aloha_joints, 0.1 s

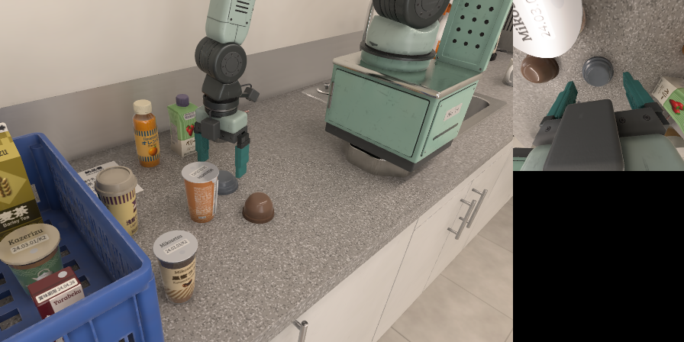R joints 21 50 5 116 -13 15 -23, 400 -152 58, 0 1 -100, 30 -95 -1, 88. Camera 809 387 492, -57 -60 -56, -75 66 5
[0.363, 0.874, 0.079, 2.025, -0.224, 0.253, -0.398, 0.93]

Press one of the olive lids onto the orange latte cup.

[0.362, 0.874, 0.078, 2.025, -0.224, 0.252, -0.397, 0.93]
